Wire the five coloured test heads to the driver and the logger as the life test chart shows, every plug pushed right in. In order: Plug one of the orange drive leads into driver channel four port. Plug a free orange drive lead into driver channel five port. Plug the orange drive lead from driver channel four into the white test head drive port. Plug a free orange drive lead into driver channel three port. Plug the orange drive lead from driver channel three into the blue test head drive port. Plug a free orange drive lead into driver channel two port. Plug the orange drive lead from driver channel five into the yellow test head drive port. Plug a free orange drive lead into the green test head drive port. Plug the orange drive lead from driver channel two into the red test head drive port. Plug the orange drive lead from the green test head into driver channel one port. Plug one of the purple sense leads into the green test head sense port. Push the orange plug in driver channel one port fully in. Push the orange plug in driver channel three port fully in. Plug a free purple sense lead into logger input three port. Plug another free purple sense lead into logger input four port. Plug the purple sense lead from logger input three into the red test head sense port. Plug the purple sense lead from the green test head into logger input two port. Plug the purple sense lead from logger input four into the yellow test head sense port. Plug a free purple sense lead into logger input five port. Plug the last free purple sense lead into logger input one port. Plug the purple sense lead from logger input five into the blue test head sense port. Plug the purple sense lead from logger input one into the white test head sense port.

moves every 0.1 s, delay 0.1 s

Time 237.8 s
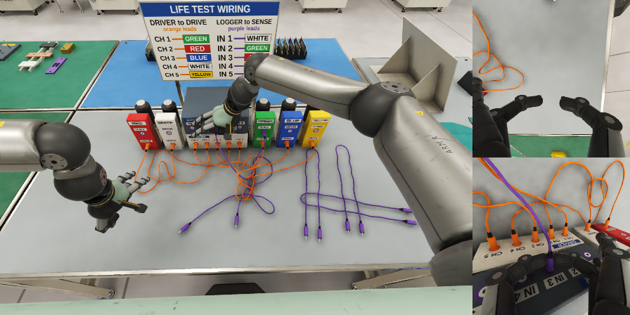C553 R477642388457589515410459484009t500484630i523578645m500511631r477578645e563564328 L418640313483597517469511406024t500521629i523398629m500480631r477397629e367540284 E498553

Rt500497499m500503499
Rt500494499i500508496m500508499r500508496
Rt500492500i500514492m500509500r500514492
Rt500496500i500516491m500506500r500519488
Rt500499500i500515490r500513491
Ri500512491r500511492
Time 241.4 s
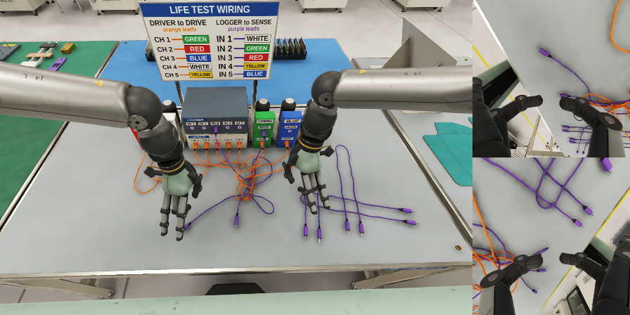C553 R543645334492595471550479416023t500479629i523602629m500520630r477601631e602544315 L468638317515597482539511592024t500521629i523398629m500480631r477397629e392534309 E498553

R527506488503476501500 L516500502500534500500
R527507488502477502500 L516502501500534500500
R527507489502477502500 L516502500500534500500
R527507489502477502500 L516502501500533500500
R527508488501477502500 L515503501500533499500e539493508
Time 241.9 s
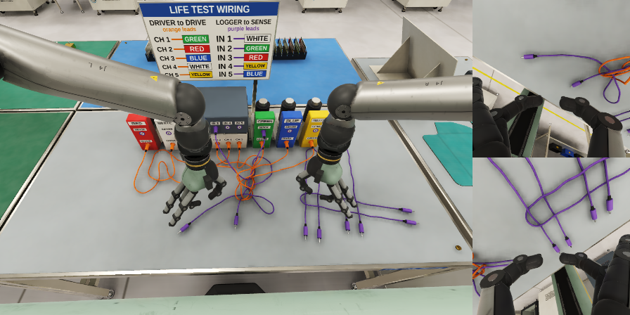C553 R559649328501596474583484446023t500479629i523602629m500520630r477601631e609543310 L476639318501597477587511549024t500521629i523398629m500480631r477397629e412531317 E498553

R526508488501477502500 L515504501500533499500e541491505
R527508488501476502500 L516504501501533500500e541493504
R529510487501477502500 L518507501501533500500e542498503
R531512487501479502500 L521511502500531500500
R532515486501484501500 L527524503500523500500
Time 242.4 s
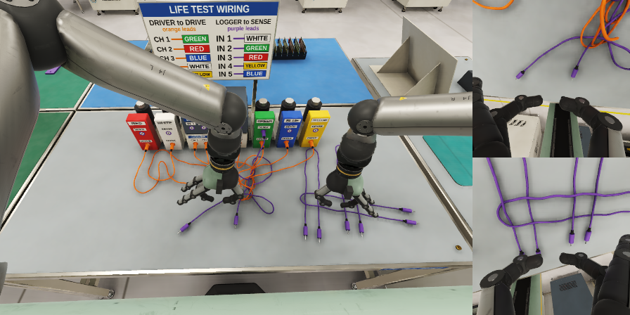C553 R575655322508597477599489487023t500479629i523602629m500520630r477601631e617543304 L486643320487597481599511488024t500521629i523398629m500480631r477397629e434527320 E498553

R529515487501490501500 L531536503501512500500
R522515490500495500500e513514486 L523540502
R514513494 L511536501e513538504
R507510496 L503526500500500499500e501533504
R502506498e502507498 L499515499e499521502
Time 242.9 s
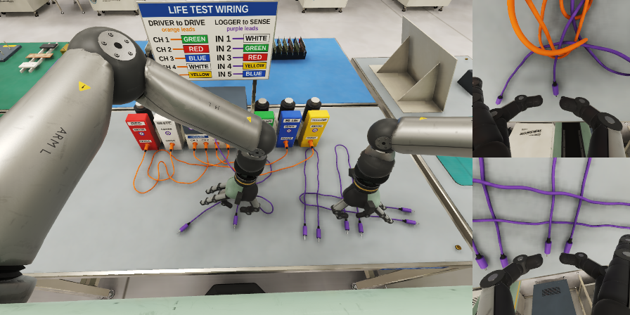C553 R587663318510597479599490500023t500479629i523602629m500520630r477601631e624548295 L497662321484597483595511472024t500521629i523398629m500480631r477397629e452541322 E498553

R500503498 L499506498e499511501
L500501498501500500500e501504500
hold
hold
hold
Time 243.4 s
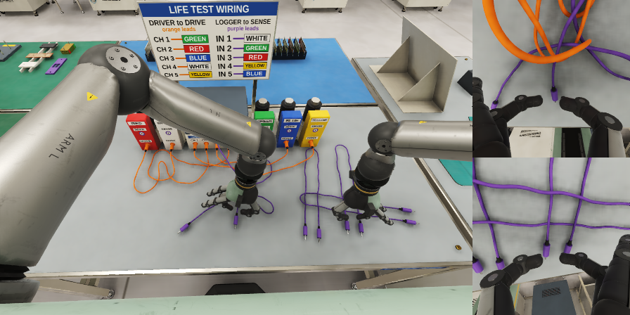C553 R588665318510597479599489500023t500479629i523602629m500520630r477601631e625550295 L497664321484597483595511472024t500521629i523398629m500480631r477397629e452547323 E498553

hold
R498498499
R497498499
L499499499
hold
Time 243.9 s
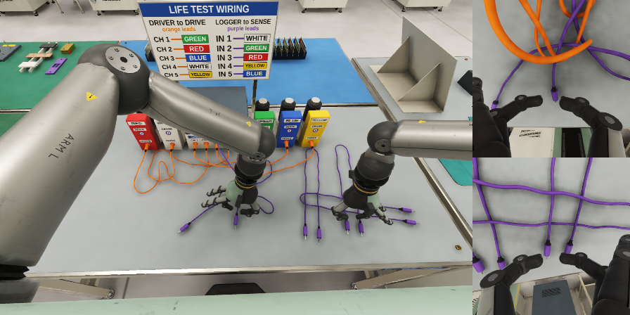C553 R588665318510597479599489500023t500479629i523602629m500520630r477601631e625550295 L497664321484597483595511472024t500521629i523398629m500480631r477397629e452547323 E498553

hold
R497505498 L498502494
R496511498 L498506490
R498515498e497513502 L498512492
R499515499e500516499 L499515496
R499513499 L500513499
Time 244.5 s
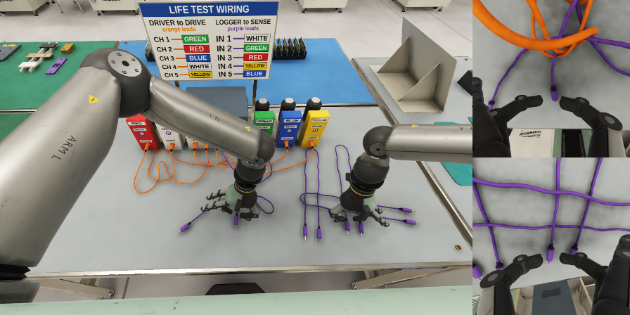C553 R587669317510597479599489500023t500479629i523602629m500520630r477601631e624554296 L497667319484597483595511472024t500521629i523398629m500480631r477397629e452549323 E498553

R500509499 L499510499e500513500
R499504499 L498505499e497511500
Le499504500
hold
Rt500501501m500499500r500502498 L500500499t500499500m500502500
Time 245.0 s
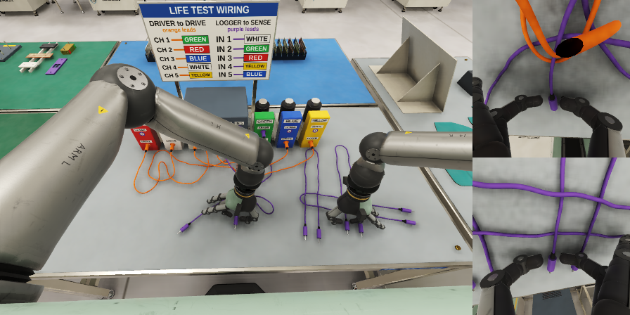C553 R587674317510597479599490500022t500479628i523602629m500520630r477601631e623557296 L497672319484597483595511472024t500521629i523398629m500480631r477397629e452554323 E498553

R500500499500500500500t500504501m500495500 Lt500495500m500505500
hold
R500500498m500495500 Lm500505500
Rt500503501m500495500 Lt500497500m500505500
Rm500495500 Lt500497500m500505500
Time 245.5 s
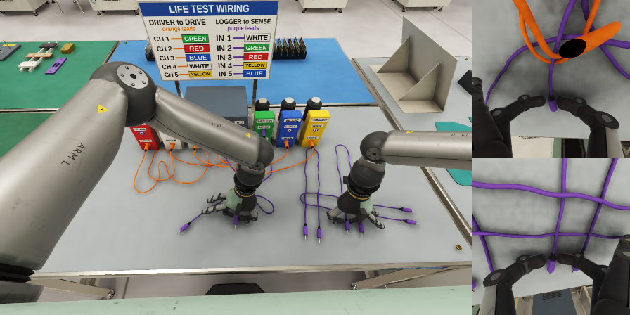C553 R587673317510597479600490500014t500483628i523602629m500515630r477600632e624557296 L497672319484597483595511472015t500517629i523398629m500485631r477397629e452553323 E498553

Rt500502501m500495500 Lt500497500m500505500
Rt500500501m500500501 Lt500499500m500502500
Rt500501499m500496497r500502498 Lt500499498i500501501m500504497r500501501
Rt500503498i500496503m500492495r500499501 Lt500496497i500503503m500508495r500506505
R500499498t500506497i500493506m500488493r500495504 Lt500494496i500506505m500511493
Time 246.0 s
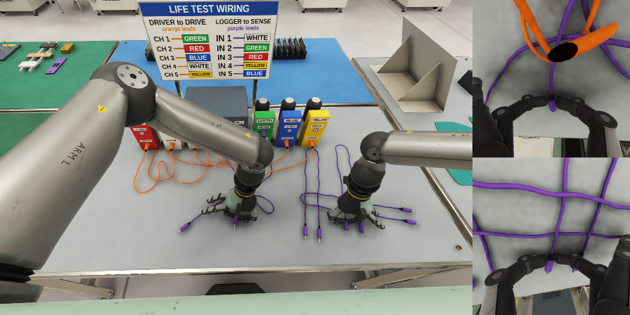C553 R587673317510597479600490500009t500485628i523602629m500512631r477600632e624557296 L497672319484597483595511472009t500516629i523398629m500489631r477397629e452553323 E498553

R500495499m500490494r500493505 L499495499i500506505r500506505
R500491499i500494505m500492496r500493505 L499491499t500492496i500506505m500511494r500506505
R499487499t500504499i500494505m500495498r500493505 L499487499i500506505m500510495r500506505
R499484499t500503499i500494504m500496499r500493504 L499485498i500507505r500507505
R499482499r500494504 L499483499i500507504m500511495
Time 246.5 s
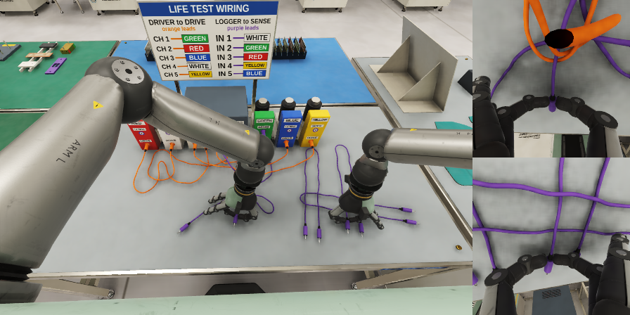C553 R587670317510597479599490500007t500485628i523594637m500509629r477592638e624555295 L497668318484597483595511472007t500515628i523405636m500490630r477406636e451551323 E498553

R499482499i500497502m500495498 L500482499i500507504
R499485499t500504498i500496502m500494497r500496502 L500485499i500507504m500511494r500504502
R499489499r500498501 L499489499i500507504r500504502
R499494499 Li500507504r500505503
Ri500496502r500498501 L499498499r500505503
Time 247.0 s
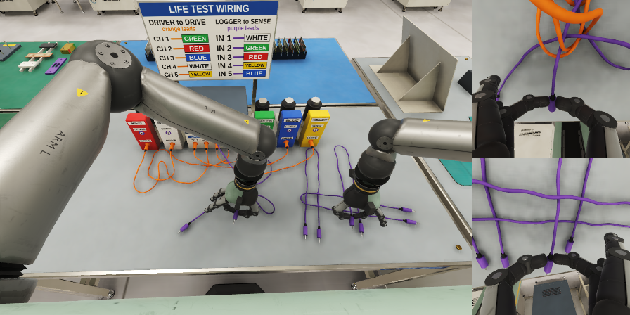C553 R587662317510597479599490500007t500485629i523587641m500510630r477584643e626552293 L497661319484597483595511472007t500515629i523416642m500490630r477414641e449546323 E498553

hold
Ri500495502
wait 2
R500499499
L500499499
hold
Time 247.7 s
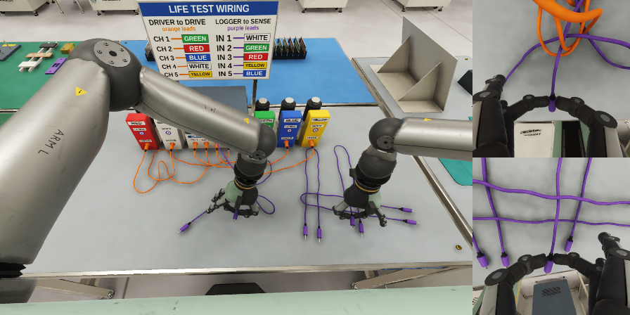C553 R587662317510597479599490500007t500485629i523580644m500510630r477582643e626552293 L497660318484597483595511472007t500515629i523421645m500490630r477418644e449545323 E498553

hold
hold
R495495500t500506497i500501500m500491495 L498492498500500499500t500489493i500500499m500517489r500499499
R489491503500501500500t500508496i500500501m500488493r500499500e494495508 L495484498t500484490m500523484
R481488507500505499500i500499501r500498501 L484475502500499500500t500484489m500523483r500500499
R475486509500510498500i500497501m500488493r500498501 L473471505500495501500t500483489i500501500m500524483r500502501
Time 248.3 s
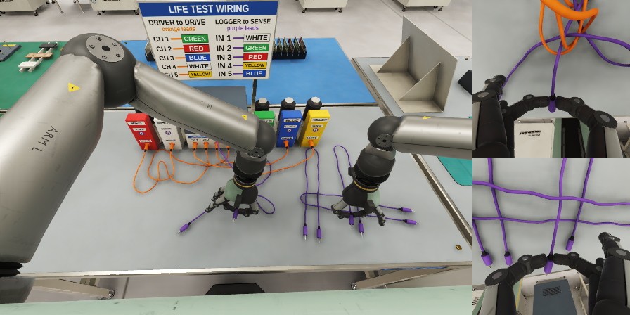C553 R585660318510597479599490500006t500485629i523581643m500509630r477582644e625551294 L496657318485597483595510471006t500515629i523421644m500491630r477418644e447543323 E498553

R470485511499516498500t500509496i500498501m500486492r500497501e482493521 L466475509500486501500i500501501r500503501
R467485512499521498500t500510494i500498500m500484490e479487523 L463481512499477502500r500503501
R467487513499525497500t500512493i500499500m500482488e479489522 L465487512498472502500
R469489513499526497500t500513492m500480486 L469491511498469503500
R470490511498526498500t500515491m500478484 L472495510498468503500
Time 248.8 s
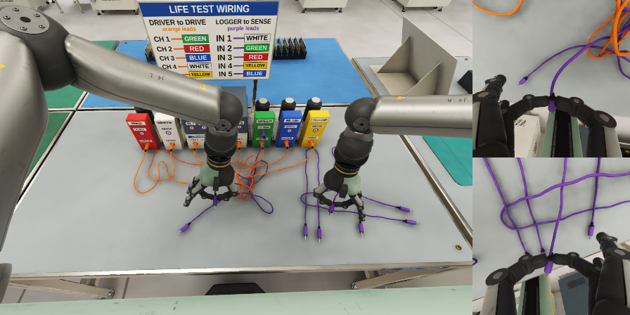C553 R569653324506597475593486467005t500486629i523578645m500509630r477578645e616547305 L480645324488597478599512502006t500514629i523422645m500490631r477422645e428536322 E498553

R470490511498527498500t500516489m500476481e482493515 L473495510498469503500
R469491512498527498500e481493515 L471495510498468503500
R469491512498526498500t500515490m500475481e485501512 L471496510498468502500
R469492511497527499500e486504510 L471497510497468501500
R469492511497527499500e487506509 L472498510497469501500
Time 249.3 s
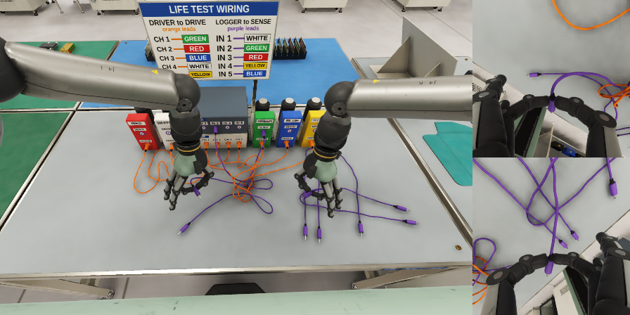C553 R552648331496596471565480427005t500487629i523578645m500509630r477578645e607545312 L465643330500595470579519559006t500514629i523422645m500490631r477422645e408539318 E498553

R469493512497526499500e489508509 L473498510497469501500
R470493512497526499500e488507508 L473498511497469501500
R470493512497527500500 L472498511497469500500
R469493511498527500500 L472498510497468499500
R470493512498527500500 L472499511497468499500
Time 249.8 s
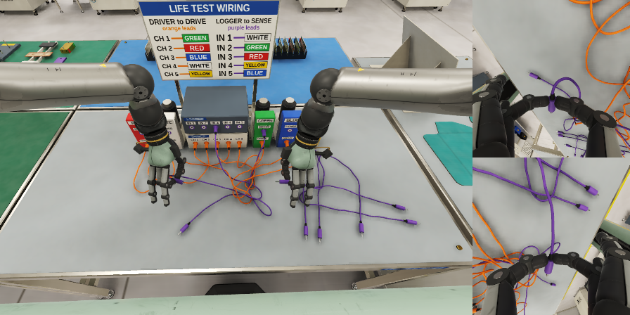C553 R535644338482594470520474406005t500486629i523578645m500509630r477578645e601548316 L450641336518593469532524592006t500514629i523422645m500490631r477422645e390543309 E498553

R470494512497526501500 L473499511498469499500
R470494513497527501500 L473499511498468499500e476506478
R470494513498527501500 L473499512497468499500
R470494513498526502500 L474499512498468498500
R471495513498526502500 L474500512498468498500
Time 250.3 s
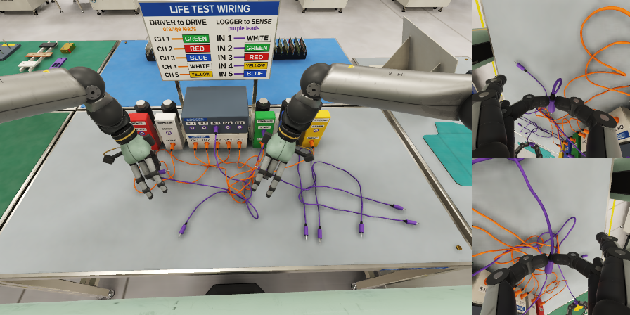C553 R518641346468592479472469409005t500486629i523578645m500509630r477578645e598553318 L435642344536591481474530592006t500514629i523422645m500490631r477422645e375548296 E498553

R471495514498527502500 L474500512498469498500
R471495515498528503500 L474501514499468497500
R472496516499527503500 L476501515500468497500
R472497517499526503500 L477502515499469497500
R474499520499526503500e484508507 L479503517500469497500
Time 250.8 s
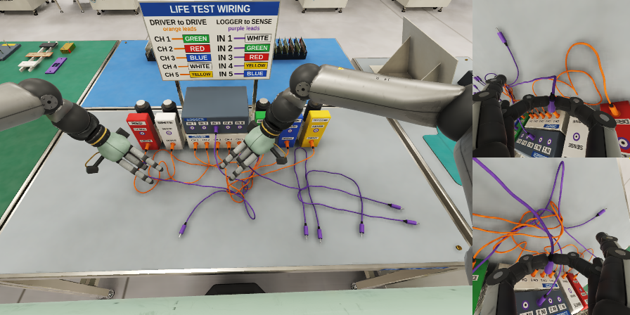C553 R501639355457590495433464436005t500486629i523578645m500509630r477578645e595560320 L421642352546589504427535559006t500514629i523422645m500490631r477422645e364553282 E498553

R476501525499526503500e482508507 L480505520500468497500
R482505530500522502500e480509507 L485509526501470498500
R488508534500516502500e479508507 L489512531501473498500
R493506531501509502500 L493510532501482498500
R497503523501504501500 L496506529501491500500e512502520
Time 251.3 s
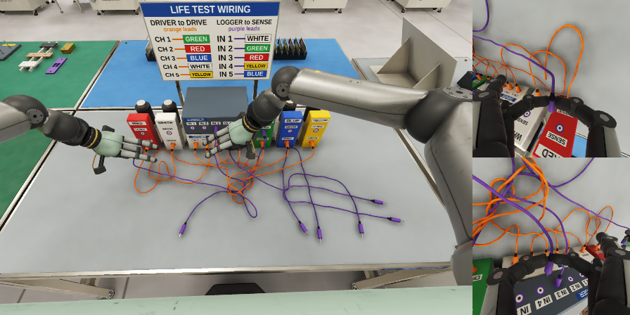C553 R489641371454588512414459470005t500487629i523578645m500509630r477578645e585564323 L411647367541586529409540510006t500514629i523422645m500490631r477422645e362558277 E498553

R500500515t500514491i500499501m500477482r500499501 L499501521e511500518
R501499508t500510494i500498501m500482487r500497501 L501498512
R501499503t500507496i500497502m500487491r500496502
Rt500506496i500498501r500498501 L501498500
Ri500501500r500501500
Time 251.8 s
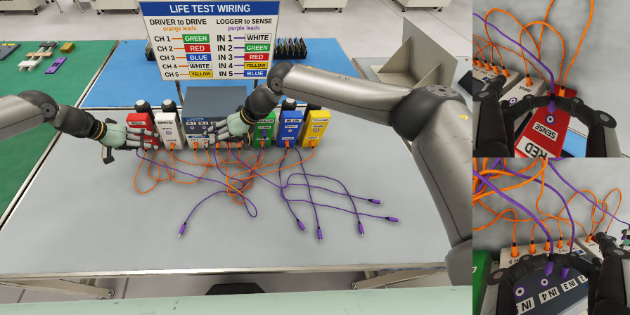C553 R488642379454588514413458473005t500486629i523576646m500509630r477576646e580564324 L409648376539586533409541503006t500514629i523422645m500490631r477422645e365559283 E498553

Rt500507496 L501499499
hold
hold
hold
hold
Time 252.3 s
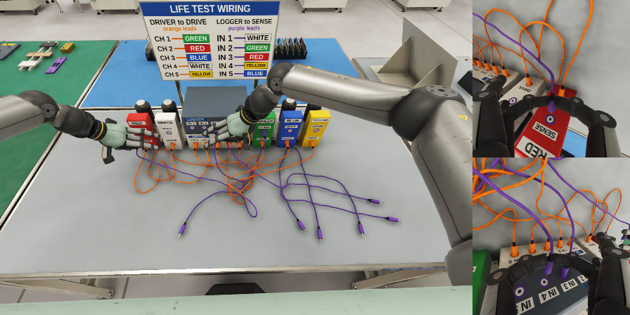C553 R488642379454588514413459473005t500486629i523577646m500509630r477577646e580564324 L409648377539586533409540503006t500514629i523422645m500490631r477422645e366559283 E498553

R502499498 L502498499
R503499498
hold
hold
hold
